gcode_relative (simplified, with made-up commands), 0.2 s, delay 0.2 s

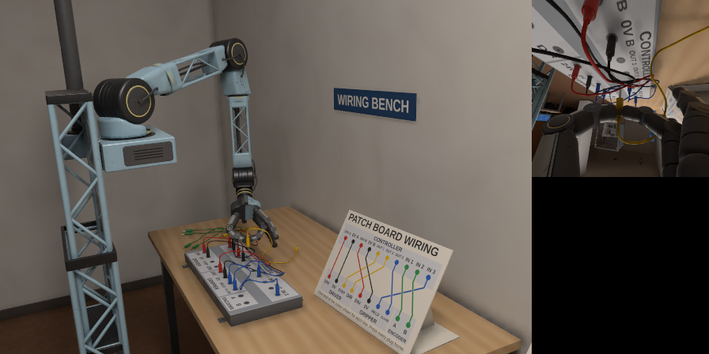R 431 9 137, -26 -71 -65, 95 -32 -3, 4, tips 0 -16 158, 30 94 176, 0 11 161, -30 95 176. Base. Camera -149 -1488 765, 39 89 -24, 91 -41 -5

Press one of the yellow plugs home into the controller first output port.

G91 G1 X-0.4 Y-0.1 Z-8.1 A0.0 B0.0 C0.0 S0.0
M100 (thumb) 0.0 1.1 0.1
M100 (middle) 0.0 -0.9 0.0
